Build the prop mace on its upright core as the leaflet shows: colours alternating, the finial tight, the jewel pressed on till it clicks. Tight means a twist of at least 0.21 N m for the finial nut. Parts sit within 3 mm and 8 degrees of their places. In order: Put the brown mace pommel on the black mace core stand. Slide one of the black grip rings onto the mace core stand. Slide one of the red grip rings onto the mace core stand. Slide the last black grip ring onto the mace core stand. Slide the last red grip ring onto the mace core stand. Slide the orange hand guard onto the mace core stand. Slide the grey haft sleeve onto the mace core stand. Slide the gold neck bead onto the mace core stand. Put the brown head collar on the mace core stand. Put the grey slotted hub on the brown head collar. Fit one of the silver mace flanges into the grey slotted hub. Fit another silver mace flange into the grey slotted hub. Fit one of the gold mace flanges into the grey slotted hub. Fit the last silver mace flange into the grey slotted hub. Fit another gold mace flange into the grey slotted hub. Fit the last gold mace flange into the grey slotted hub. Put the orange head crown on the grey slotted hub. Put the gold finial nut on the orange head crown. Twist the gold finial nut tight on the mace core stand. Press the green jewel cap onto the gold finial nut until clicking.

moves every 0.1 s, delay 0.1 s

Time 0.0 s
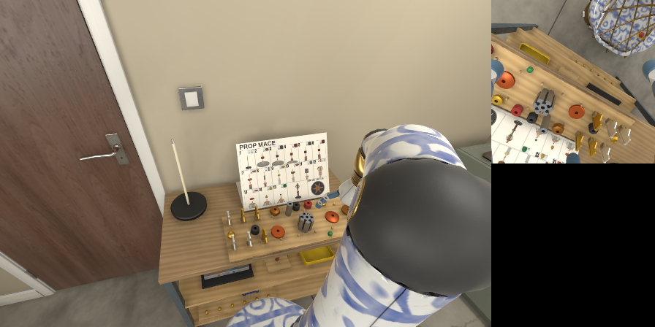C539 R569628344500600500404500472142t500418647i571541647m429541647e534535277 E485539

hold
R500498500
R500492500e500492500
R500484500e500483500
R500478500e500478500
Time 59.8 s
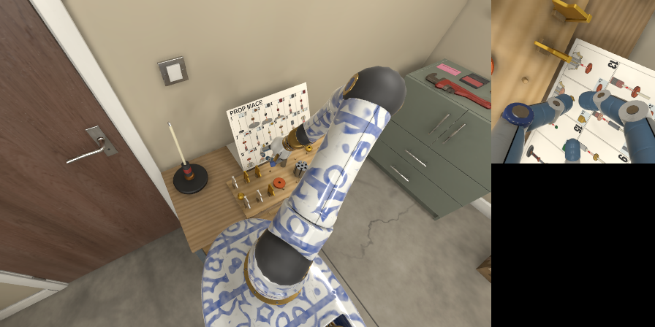C554 R525684393457585530462453579038t500491647i513508646m451527647e556561332 E471554

R561505513500509500500
R560506512500508500500e513513502
R560506511500509500500
R560507510499509500500
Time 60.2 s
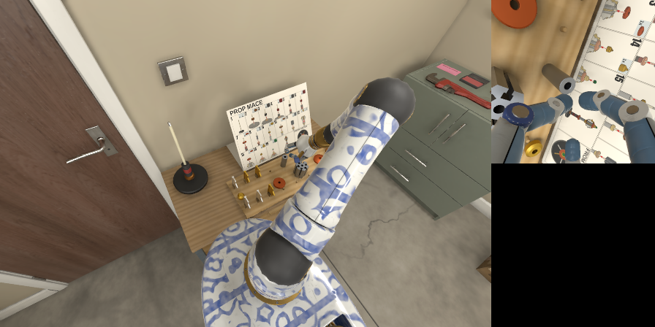C554 R551686399460585535472453584038t500491647i513508646m451527647e563566332 E471554

R561508509499509500500
R560509508500509500500
R560510507500509500500
R561510506500509500500
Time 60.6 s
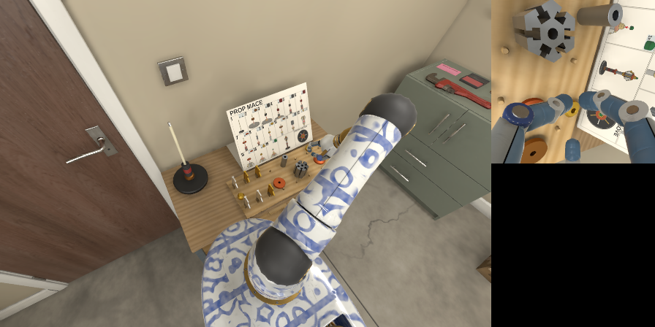C554 R577690403464585538484454587038t500491647i513508646m451527647e570575333 E471554

R561511506501509500500
R559512505501509500500
R557512504500509500500
R552511503500508500500
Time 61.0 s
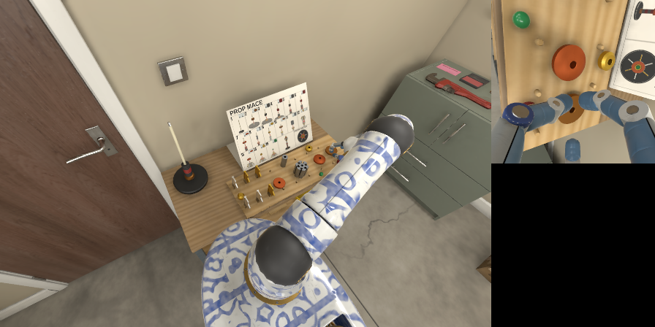C554 R603695406468585542495455589038t500491647i513508646m451527647e578590333 E471554

R541509502501507500500
R527506501501505500500
R513503501
hold
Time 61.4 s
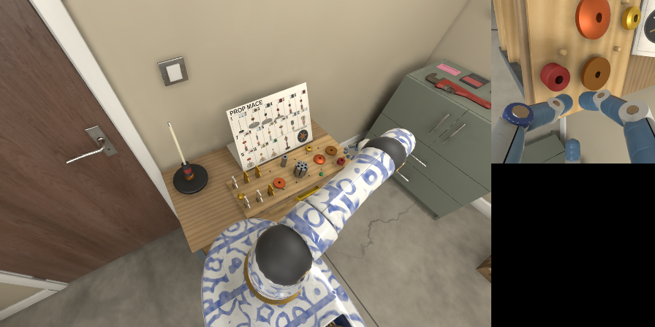C554 R619698407471585544503455589038t500491647i513508646m451527647e583605332 E471554

hold
R500500500
R499500500
R490501497
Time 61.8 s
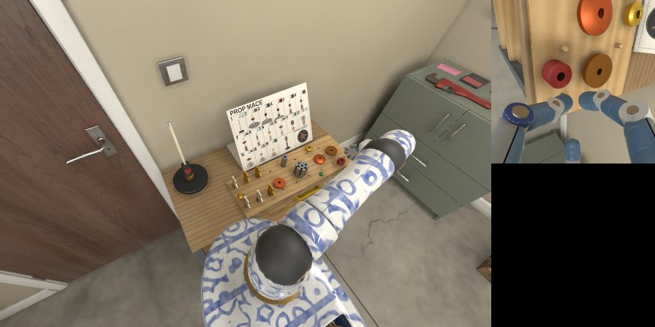C554 R619699407472585545503454589038t500491647i513508646m451527647e583606332 E471554

R481503493
R477507491
R478513491
R486520494
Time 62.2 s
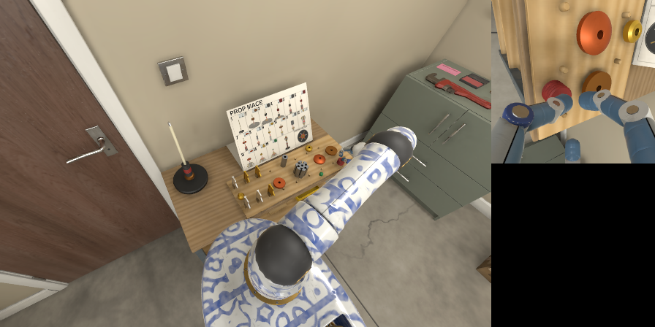C554 R612701404472585545503454589038t500491647i513508646m451527647e583599332 E471554

R496524498
R502521501
R504513503
hold
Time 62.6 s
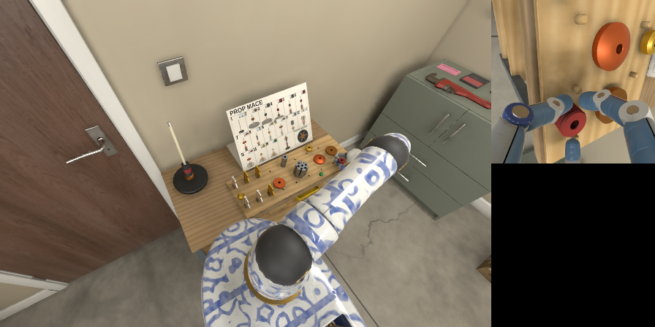C554 R610710403471585545503454589038t500491647i513508646m451527647e583604332 E471554

R501502500
R500500500
hold
hold
hold
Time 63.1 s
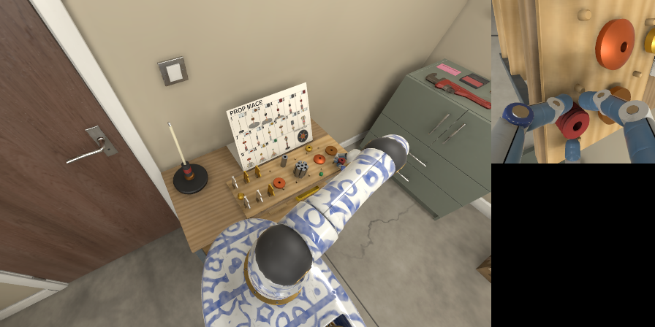C554 R610711404472585545503454589038t500491647i513508646m451527647e583606332 E471554

Ri495497501m515492500
Ri495497500
Rm514492500
Rm512493500
Rt500499500m512493499
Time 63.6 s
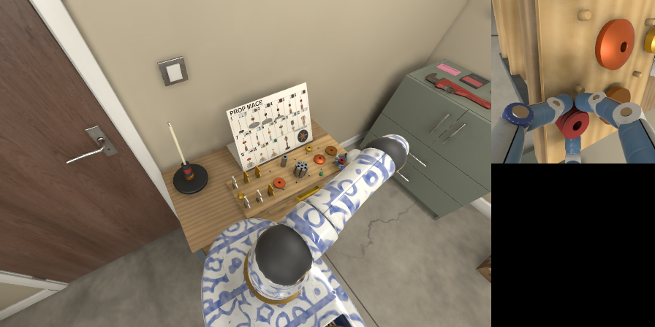C554 R610711404472585545503454589025t500490647i509505647m464521647e583606332 E471554

Rt500500499m513493498
Ri497501500
Rt500502498i496502500
Rt500503498i494503499
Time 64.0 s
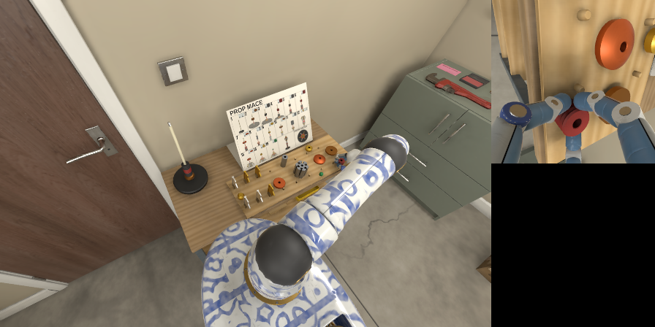C554 R611711404472585545503454589024t500489647i510504647m468519648e583606332 E471554

Rt500505498i493504498
hold
hold
R500489500
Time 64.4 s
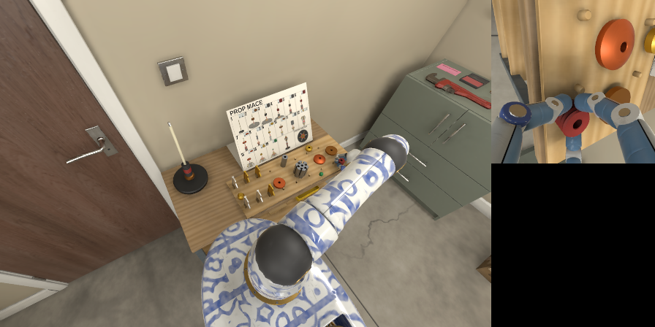C554 R610711404472585545503454589023t500490646i509506647m467520648e583606332 E471554

R500476500
R499460500
R495449500500499500500e489458498
R483446502500496500500
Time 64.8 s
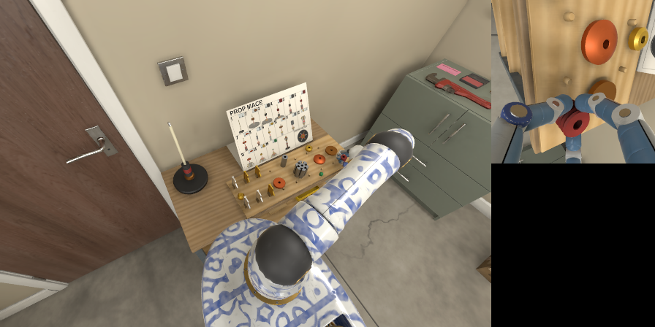C554 R610701404472585545503454589023t500491646i509506647m467520648e582597331 E471554

R470448504500493500500
R460451505500491501500
R454454506499490501500
R451456506499490501500
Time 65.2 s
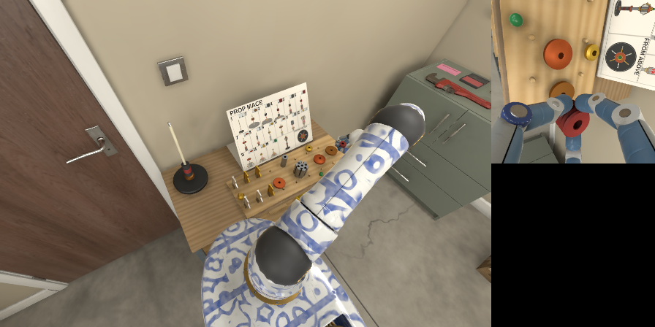C554 R599679405469585543496453588023t500491646i509506647m466520648e574578330 E471554

R451456506499490501500
R450457505500489501500
R449460504500489500500
R446462503499489501500
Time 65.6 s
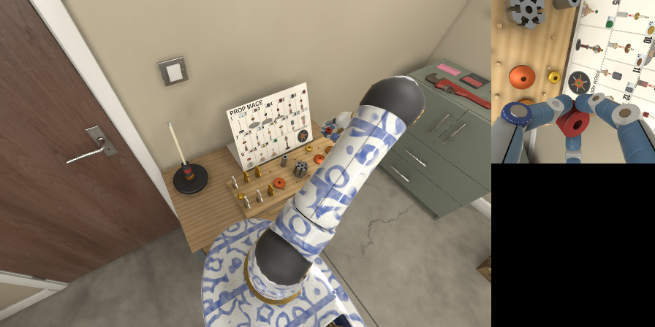C554 R579661407463585538483454587023t500491646i509506647m466520648e563562328 E471554

R445464502499489501500
R444468500500489501500
R441471498500489500500
R441475497499489500500
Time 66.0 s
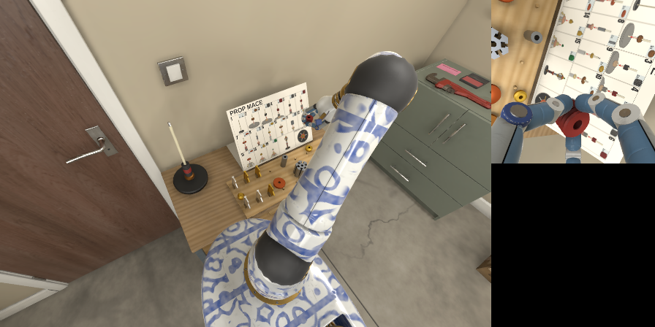C554 R555646407457585532470454584023t500491646i509506647m466520648e550551324 E471554

R440478496499489501500
R438481494500489501500
R438484492500489501500
R438487491500490500500
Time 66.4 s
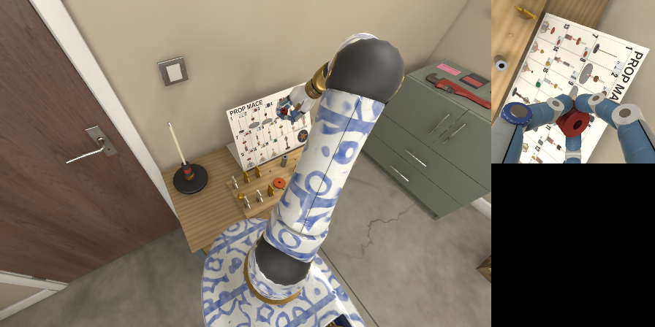C554 R529636404453585524457454578023t500491646i509506647m466520648e539544320 E471554

R438488491500490500500
R438488491499490501500
R437488491499490501500
R438489491500490501500
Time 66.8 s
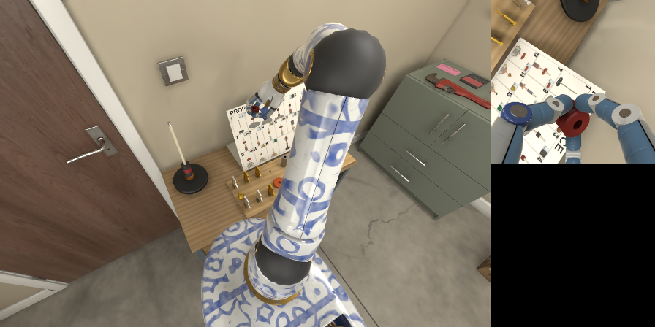C554 R502631400450585517446454571023t500491646i509506647m466520648e531540317 E471554

R437488490500489500500
R437488490500490500500
R437488490500490501500
R438488490500490501500
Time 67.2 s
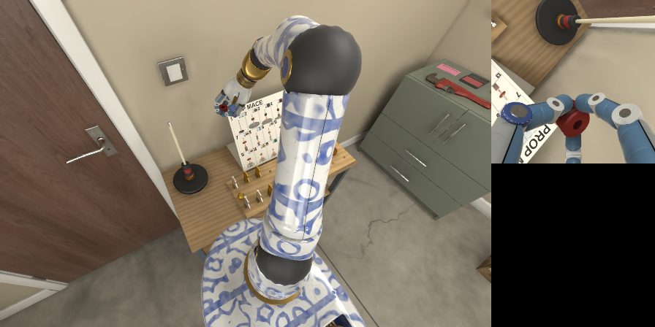C554 R476626395449585509436455562023t500491646i509506647m466520648e523540316 E471554

R440488490500490501500
R441488488500491501500
R445489488500491500500
R458491489501493500500
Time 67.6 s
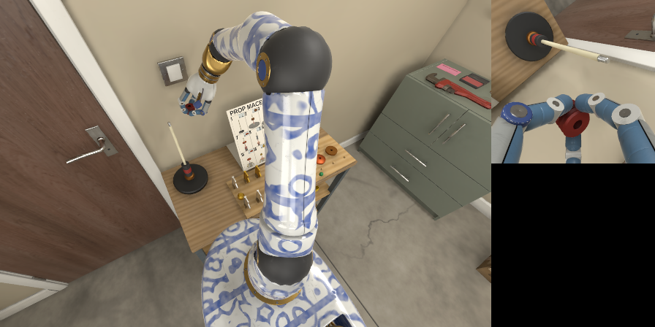C554 R449621390447585501428455552023t500491646i509506647m466520648e515541319 E471554

R472494492500496501500
R487496495500498501500
R496499499
hold
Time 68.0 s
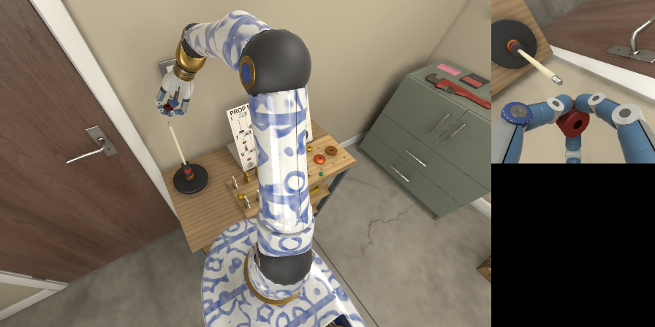C554 R436618386448585497424455547023t500491646i509506647m466520648e510543321 E471554

hold
R501502488502500501500
R501504478503500502500
R501507479503500501500
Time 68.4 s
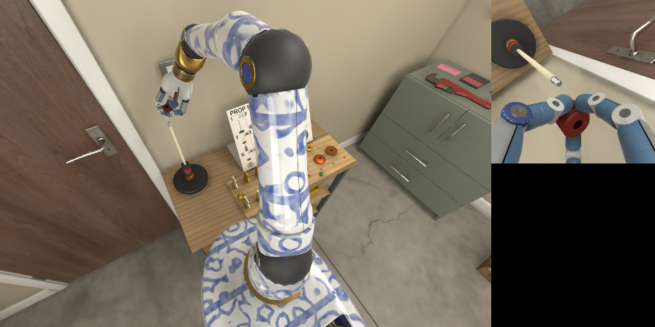C554 R436619384447585498424454546023t500491646i509506647m466520648e511542319 E471554

R500511488502500500500
R500513496
R500512498500501500500
R499510499500506500500
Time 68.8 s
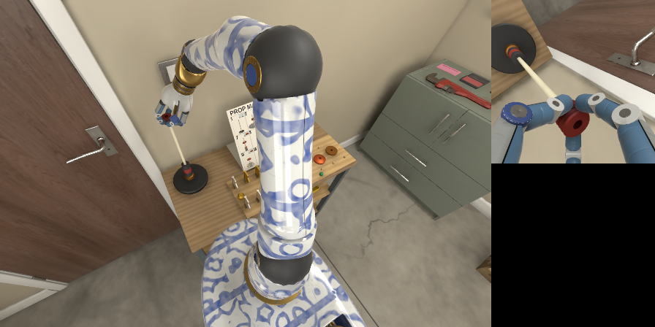C554 R436623378446584501425451544023t500491646i509506647m466520648e512539315 E471554

R498508499500512500500
R498506499500515500500
R498507499500514500500
R499515499500508500500
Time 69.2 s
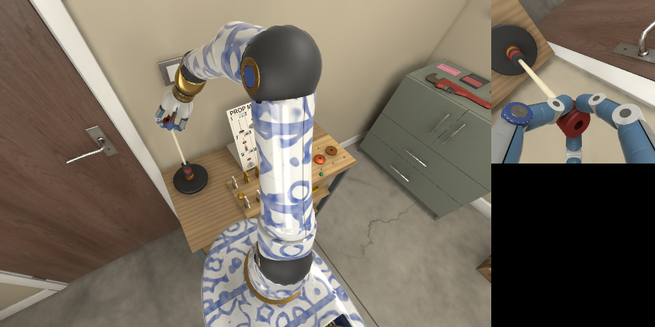C554 R436626378447584509432451555023t500492646i509507647m467521648e511538313 E471554

R499524500500503500500
R500534500
R500542500
R500548501
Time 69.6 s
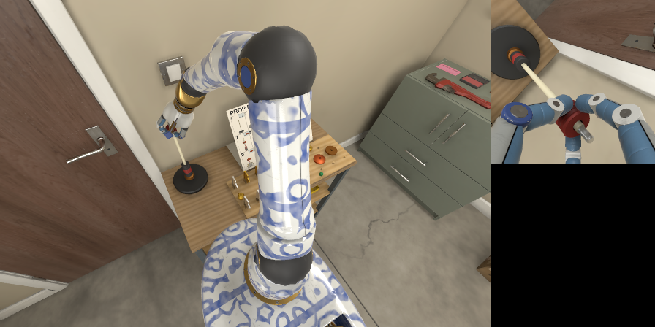C554 R435636378447584513437451560024t500491646i509507647m466520648e510540316 E471554

R500549500
R500549500
R500548501
R500548501
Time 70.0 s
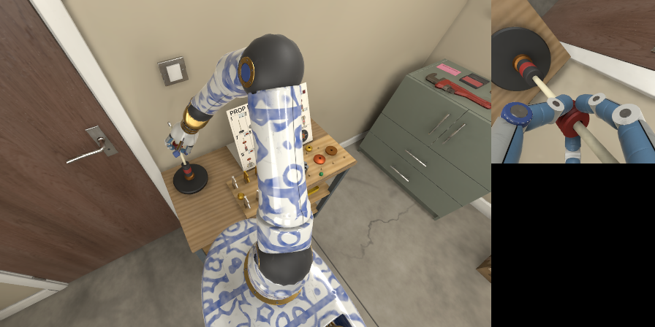C554 R435657378447584512436451560023t500491646i508507647m466519648e510548329 E471554

R500546500
R501537500
R500526500
R500517500
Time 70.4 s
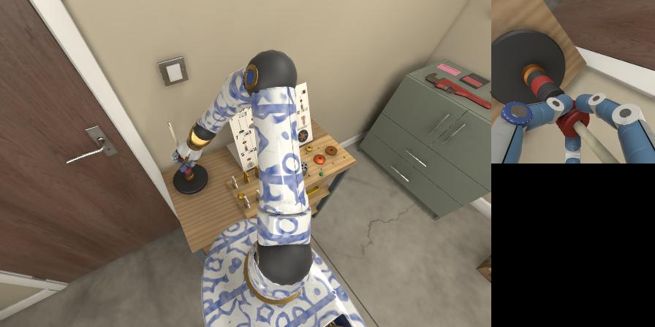C554 R435676377447584512436451560023t500491646i509507647m466519648e512560342 E471554

R500511500
R500506500
hold
hold
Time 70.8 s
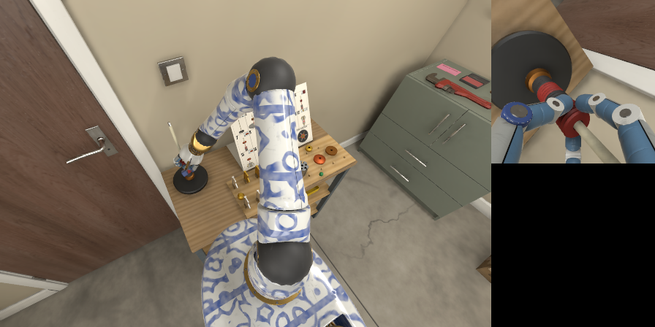C554 R435682378447584512436451560023t500491646i509507647m466520648e512565345 E471554

Rt500499501i504502500m490506500
Rt500498502i507504500m483510501
Ri507504499m483510500
Rt500498502i504502500m483510499
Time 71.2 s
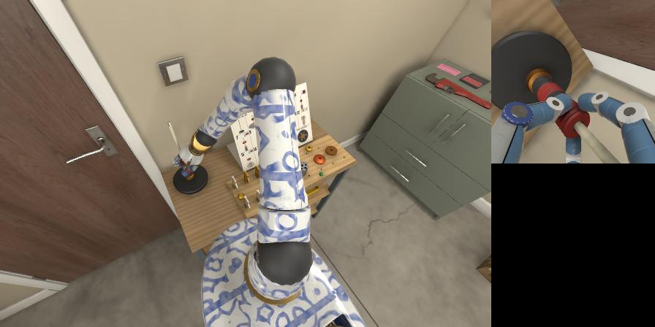C554 R435682378447584513436451560036t500489647i512509647m456526649e512565346 E471554

Rt500499500i499500500m489506499
Rt500501499i497499501m493504500
Rt500503497m496502500
Rt500504496i498499500m496502500
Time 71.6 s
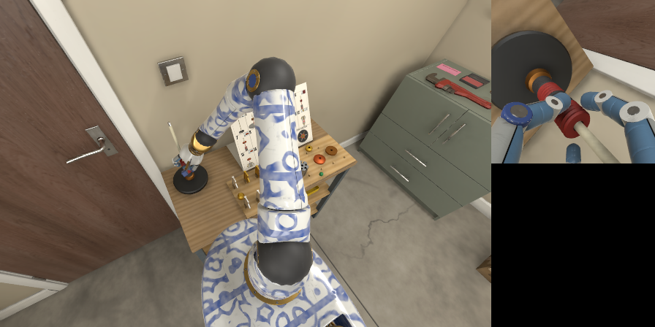C554 R435682378447584512436451560047t500489647i513510647m442534649e512565346 E471554

Rt500505496i499499500m496502500
hold
Rt500503500m496502500
Rt500502502m496502500
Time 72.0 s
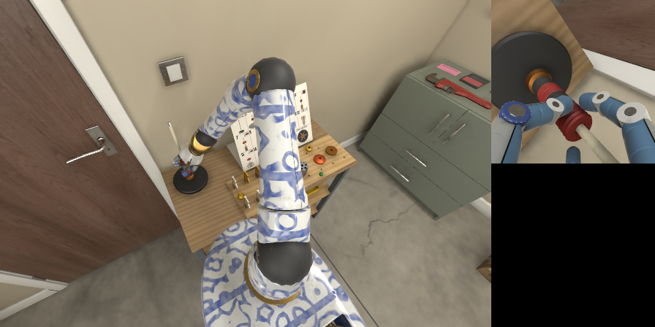C554 R435682377447584512436451560047t500491644i512509647m438536649e512565346 E471554

R501499500t500503502m497502500
R504497497t500501502
R510493494t500499502
R523489491t500496501
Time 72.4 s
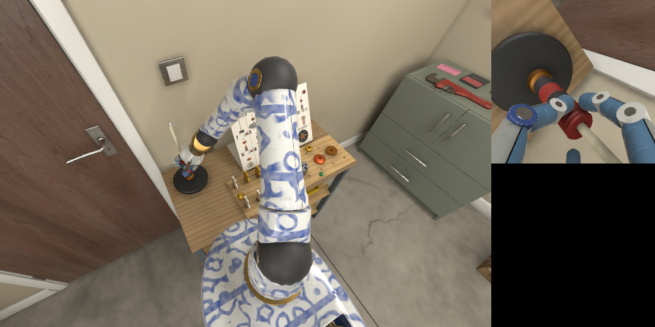C554 R437681377447584513436451560049t500493647i512509647m434538648e513564345 E471554

R536485491t500497499m499500499
R548487496499501500500t500499499i501499500m498501499
R556492502t500500499
R559498508498501500500i501499499
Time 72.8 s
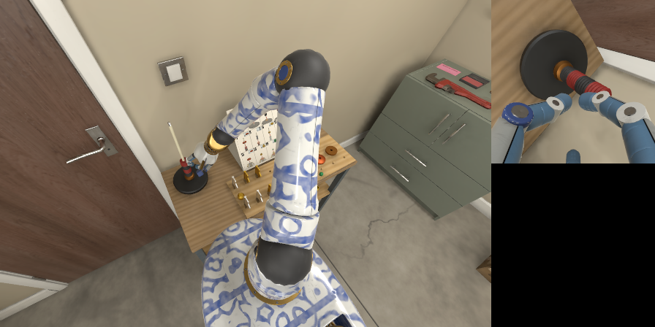C554 R453676374447584513437451560052t500490647i512508647m433539648e526559341 E471554

R559502512497502500500m499500499
R559507511497502500500
R559510508498502500500e532506492
R559513503498502500500
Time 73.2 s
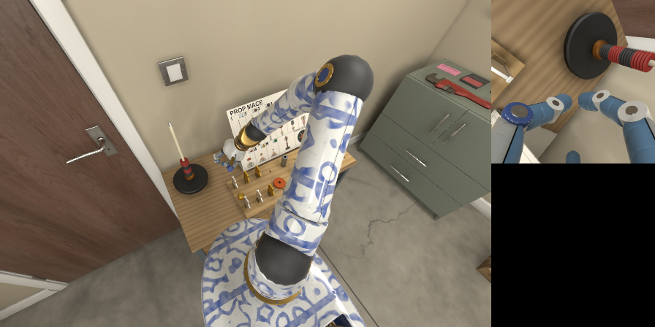C554 R478677379447584512439453563053t500490647i513507646m432539647e543559336 E471554

R560516499498502500500
R559517497498502500500
R558518495498502500500
R557518495498502500500
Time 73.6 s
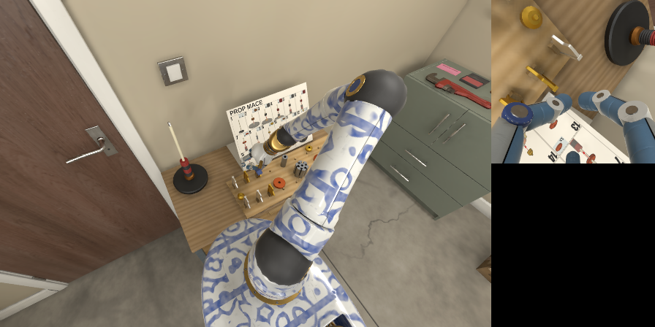C554 R504684379447584511441454567053t500490647i513507646m432539647e558563332 E471554

R557518495498502499500
R555517495498502499500
R550515496
R539512497499501500500
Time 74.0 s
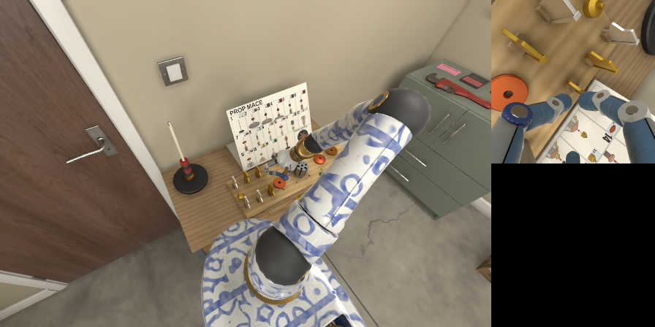C554 R527691377448584511443456569053t500490647i513507646m432539647e569569328 E471554

R526508497499501500500
R512504499
R504501500
R500500500
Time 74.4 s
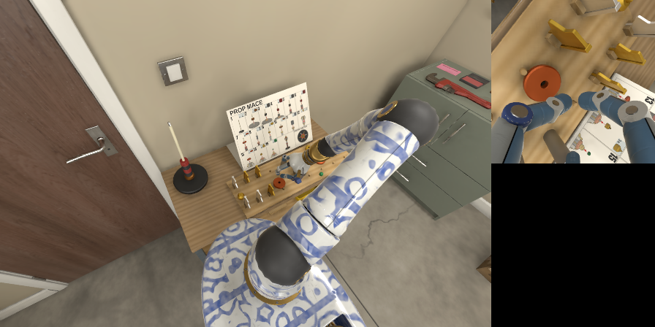C554 R537694377447584510444456570053t500490647i513507646m432539647e575573326 E471554

hold
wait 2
R498507493500501500500
R495515485
R494521480500502500500
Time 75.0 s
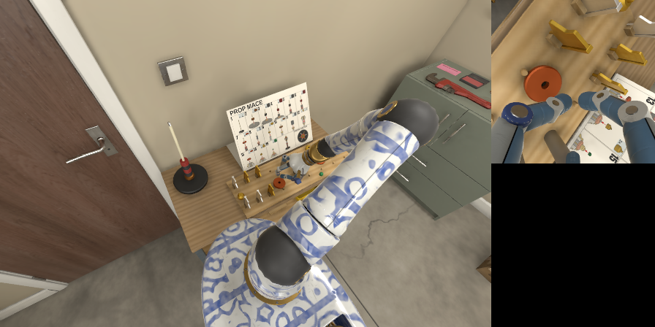C554 R537695376448585511444456570053t500490647i513507646m432539647e575573326 E471554

R494524480
R496526487499501500500
R499526494
R500520500
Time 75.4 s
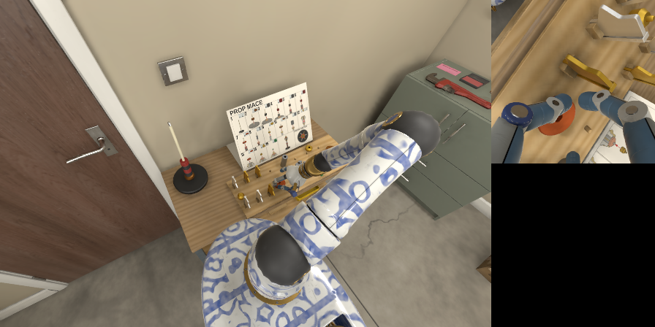C554 R535705368448584511446457572053t500490647i513507646m432539647e580580326 E471554

R501511504
R501505504
hold
R500500500
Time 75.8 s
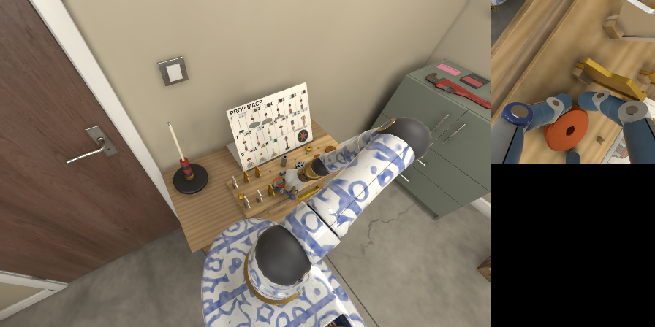C554 R535711369448584511445457572052t500491647i513507646m432539647e581586328 E471554

hold
Ri496497500m504498500
Rm511494502
Ri496498500m511494502
Rt500498501m511494502
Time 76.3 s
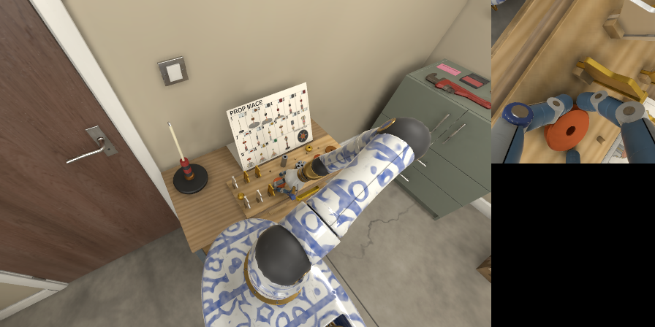C554 R535711369448585511445457572047t500491646i511506647m436537647e581586328 E471554

Rt500497501m513492502
Rm514490501
Rm514489501
Rm513489500
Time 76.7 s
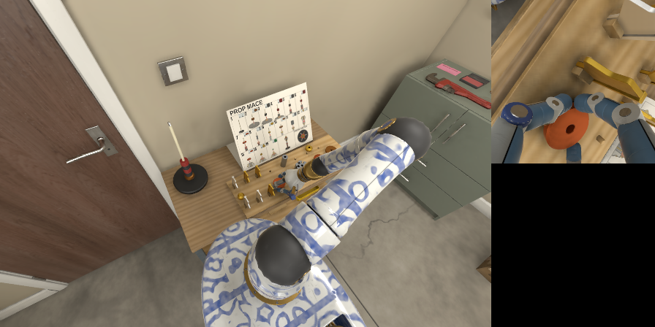C554 R535711369448585511445457572039t500490647i509505646m447532649e581585328 E471554

Rt500499500m513488500
Rm512488500
Rt500501500
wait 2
R500490499
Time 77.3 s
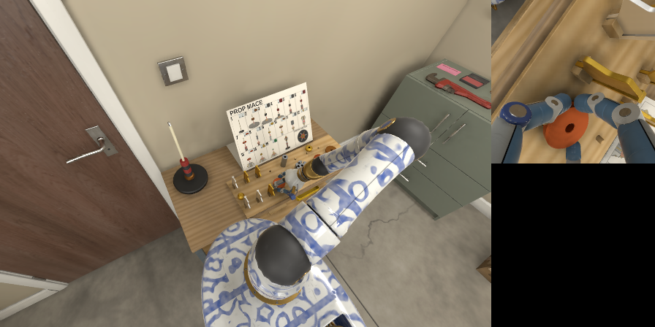C554 R535711369448585511445457572038t500489647i509505646m448531649e581585328 E471554

R500477499
R499461500t500503499
R495450502t500507497e481456488
R481450507500500500500t500511495e473457492
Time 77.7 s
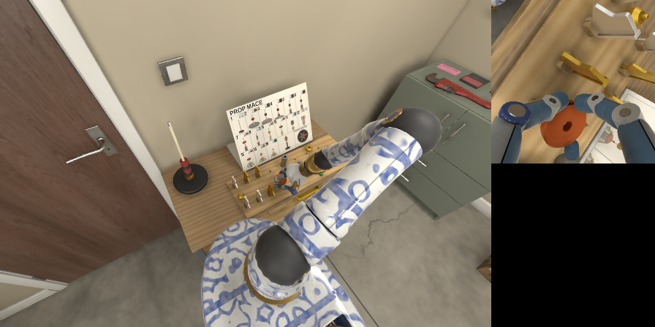C554 R534699369448585511445457572039t500486648i508505646m448528649e578577325 E471554

R465453512t500515493e468463498
R454460516t500516491
R449465518t500515492
R447467519
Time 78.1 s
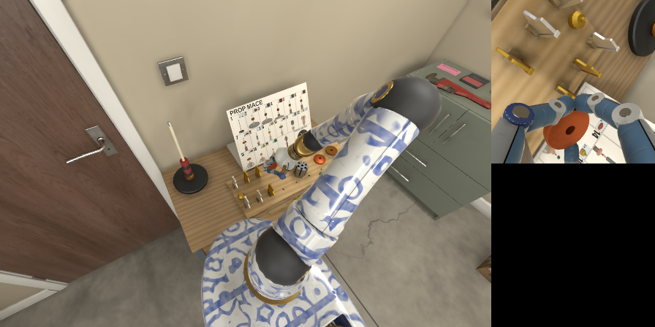C554 R519680374449585511445457572037t500494644i508505646m444530649e565560323 E471554

R448467519
R448467519
R448467518
R448465516
